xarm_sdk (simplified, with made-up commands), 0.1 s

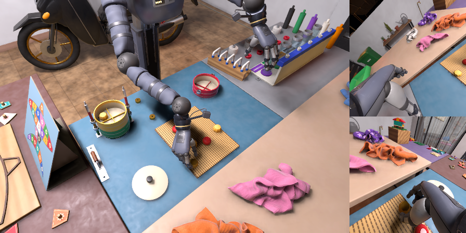R 748 -271 48, 35 24 -91, 55 -83 -1, 27, tips 15 17 125, 15 76 126, 6 43 74, -10 40 66, -22 39 59. L 630 127 293, 0 0 -100, -100 0 0, 96, tips 15 12 123, 21 -106 124, 4 -106 125, -13 -107 122, -28 -104 102. Base. Camera 1056 -576 818, -53 37 -76, 56 83 1
right.set_servo_cartesian([748.4, -270.8, 47.7, -179.6, -24.9, 33.2])
right.set_gripper_position(242)
right.move_thumb(14.7, 17.3, 124.5)
right.move_index(15.1, 76.1, 125.6)
right.move_middle(6.1, 43.3, 74.0)
right.move_ring(-9.8, 40.3, 66.0)
right.move_little(-21.5, 39.1, 59.4)
left.set_servo_cartesian([629.5, 126.6, 292.8, 180.0, 0.0, -90.0])
left.set_gripper_position(850)
left.move_thumb(15.1, 12.0, 123.1)
left.move_index(21.1, -105.7, 124.2)
left.move_middle(4.0, -106.2, 125.3)
left.move_ring(-12.5, -106.9, 121.6)
left.move_little(-28.1, -104.4, 102.2)
base.move(0.0, 0.0, 0.0)

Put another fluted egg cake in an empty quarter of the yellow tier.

right.set_servo_cartesian([748.4, -271.1, 35.4, -179.9, -25.1, 33.1])
right.set_gripper_position(187)
right.move_thumb(14.7, 21.3, 124.5)
right.move_index(15.1, 70.1, 125.6)
right.move_middle(6.1, 43.3, 74.2)
right.move_ring(-9.9, 40.3, 66.2)
right.move_little(-20.8, 38.9, 58.9)
left.set_servo_cartesian([629.7, 126.5, 292.7, 180.0, 0.0, -90.0])
base.move(0.2, 0.0, 0.0)
